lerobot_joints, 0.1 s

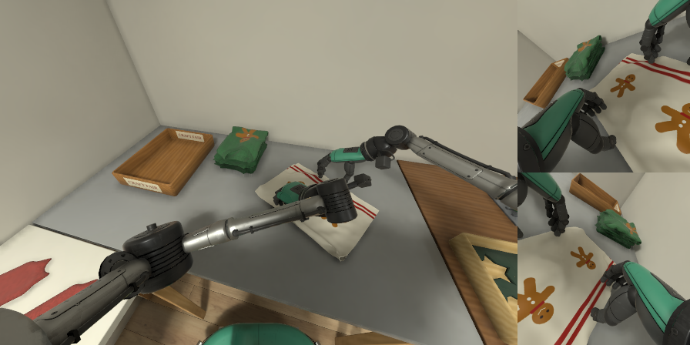R joints 67 58 -64 84 103 -57 -42, 563 -252 50, -3 7 -100, 56 83 4, 54, tips 15 12 124, 22 81 126, 4 82 125, -13 82 122, -28 84 109. L joints 56 -3 -72 95 6 -114 96, 440 -109 49, 5 -4 -100, -89 -45 -3, 54, tips 15 -12 124, 21 -82 125, 4 -82 125, -13 -82 122, -28 -84 109. Torso joints 228. Base. Head 0 36. Camera 150 0 482, 71 0 -70, 0 -100 0
{"right_j1.pos": 67.0, "right_j2.pos": 58.4, "right_j3.pos": -64.1, "right_j4.pos": 83.5, "right_j5.pos": 102.6, "right_j6.pos": -57.3, "right_j7.pos": -41.9, "right_grip.pos": 56, "right_thumb_x.pos": 15.0, "right_thumb_y.pos": 12.3, "right_thumb_z.pos": 124.3, "right_index_x.pos": 21.5, "right_index_y.pos": 81.2, "right_index_z.pos": 125.6, "right_middle_x.pos": 4.2, "right_middle_y.pos": 81.5, "right_middle_z.pos": 125.2, "right_ring_x.pos": -13.0, "right_ring_y.pos": 81.8, "right_ring_z.pos": 121.8, "right_little_x.pos": -27.7, "right_little_y.pos": 84.1, "right_little_z.pos": 109.4, "left_j1.pos": 55.9, "left_j2.pos": -2.7, "left_j3.pos": -72.2, "left_j4.pos": 94.9, "left_j5.pos": 5.8, "left_j6.pos": -113.8, "left_j7.pos": 96.0, "left_grip.pos": 57, "left_thumb_x.pos": 14.5, "left_thumb_y.pos": -12.4, "left_thumb_z.pos": 124.0, "left_index_x.pos": 21.3, "left_index_y.pos": -81.7, "left_index_z.pos": 125.1, "left_middle_x.pos": 4.1, "left_middle_y.pos": -82.0, "left_middle_z.pos": 125.1, "left_ring_x.pos": -12.6, "left_ring_y.pos": -82.1, "left_ring_z.pos": 121.6, "left_little_x.pos": -27.8, "left_little_y.pos": -83.8, "left_little_z.pos": 109.4, "t1.pos": 228.0, "forward.pos": 0.0, "left.pos": 0.0, "turn_left.pos": 0.0, "pan.pos": -0.1, "tilt.pos": 36.1}

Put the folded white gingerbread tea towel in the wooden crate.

{"right_j1.pos": 66.3, "right_j2.pos": 58.1, "right_j3.pos": -64.3, "right_j4.pos": 83.2, "right_j5.pos": 102.5, "right_j6.pos": -56.6, "right_j7.pos": -42.4, "right_grip.pos": 56, "right_thumb_x.pos": 15.2, "right_thumb_y.pos": 12.6, "right_thumb_z.pos": 124.3, "right_index_x.pos": 21.5, "right_index_y.pos": 81.4, "right_index_z.pos": 125.7, "right_middle_x.pos": 4.2, "right_middle_y.pos": 81.7, "right_middle_z.pos": 125.2, "right_ring_x.pos": -13.0, "right_ring_y.pos": 82.0, "right_ring_z.pos": 121.8, "right_little_x.pos": -27.6, "right_little_y.pos": 84.0, "right_little_z.pos": 109.4, "left_j1.pos": 56.8, "left_j2.pos": -4.4, "left_j3.pos": -73.4, "left_j4.pos": 91.2, "left_j5.pos": 7.4, "left_j6.pos": -113.3, "left_j7.pos": 99.7, "left_grip.pos": 57, "left_thumb_x.pos": 14.6, "left_thumb_y.pos": -12.2, "left_thumb_z.pos": 124.0, "left_index_x.pos": 21.2, "left_index_y.pos": -81.8, "left_index_z.pos": 125.1, "left_middle_x.pos": 4.1, "left_middle_y.pos": -82.1, "left_middle_z.pos": 125.1, "left_ring_x.pos": -12.6, "left_ring_y.pos": -81.5, "left_ring_z.pos": 121.6, "left_little_x.pos": -27.7, "left_little_y.pos": -83.8, "left_little_z.pos": 109.5, "t1.pos": 228.3, "forward.pos": 0.1, "left.pos": 0.0, "turn_left.pos": 0.0, "pan.pos": -0.1, "tilt.pos": 36.1}
